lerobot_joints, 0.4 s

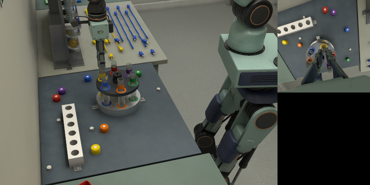R joints -13 38 -15 89 12 54 -18, 575 29 183, 0 1 -100, 22 -98 -1, 13. Torso joints 421. Camera 462 1125 853, -2 -80 -59, -100 3 -1
{"j1.pos": -13.2, "j2.pos": 37.9, "j3.pos": -14.9, "j4.pos": 89.3, "j5.pos": 11.8, "j6.pos": 54.5, "j7.pos": -18.4, "grip.pos": 10, "t1.pos": 421.1}

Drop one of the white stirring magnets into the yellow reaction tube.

{"j1.pos": -13.2, "j2.pos": 37.8, "j3.pos": -14.9, "j4.pos": 89.3, "j5.pos": 11.8, "j6.pos": 54.4, "j7.pos": -18.4, "grip.pos": 21, "t1.pos": 421.1}
